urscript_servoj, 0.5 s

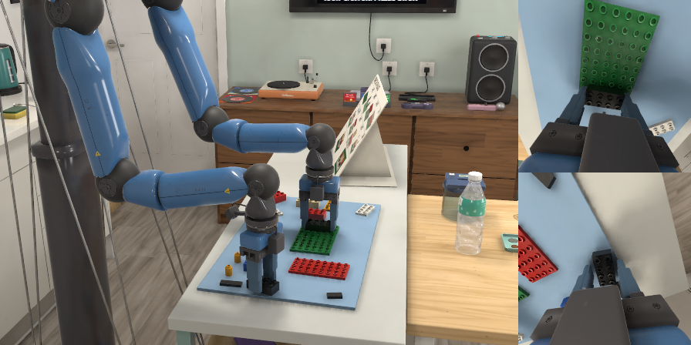R joints 1 4 97 0 -101 18, 460 -220 28, 0 0 -100, -31 -95 0, 45. L joints -16 17 81 0 -97 -74, 524 91 32, 0 0 -100, -100 -1 0, 63. Torso joints 764. Base. Camera 783 -1384 700, -25 91 -33, 96 26 -2
servoj([0.0117, 0.0657, 1.6942, 0.0007, -1.7597, 0.3079]) # right
rq_move(133) # right
servoj([-0.2710, 0.2933, 1.4058, 0.0037, -1.6948, -1.2937]) # left
rq_move(85) # left
set_torso([0.764])
set_base([0.000, 0.000, 0.0000])

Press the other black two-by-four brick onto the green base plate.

servoj([0.0107, 0.0611, 1.6936, -0.0020, -1.7476, 0.3083]) # right
rq_move(196) # right
servoj([-0.2704, 0.2943, 1.4051, 0.0054, -1.6971, -1.2939]) # left
rq_move(44) # left
set_base([0.000, 0.000, -0.0003])
